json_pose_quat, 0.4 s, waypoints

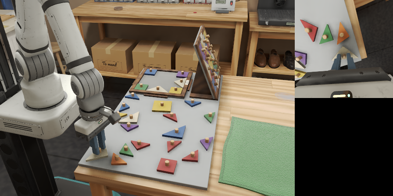R 384 -189 937, 0 0 -100, -23 -97 0, 19. Base. Camera 752 -755 1504, -29 80 -52, 95 31 -5
{"arm": {"position": [0.384, -0.189, 0.937], "rotation": [0.001, -0.993, 0.118, 0.000], "gripper": 0.019}, "base": [0.000, 0.000, 0.000]}

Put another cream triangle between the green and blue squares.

{"arm": {"gripper": 0.000}}
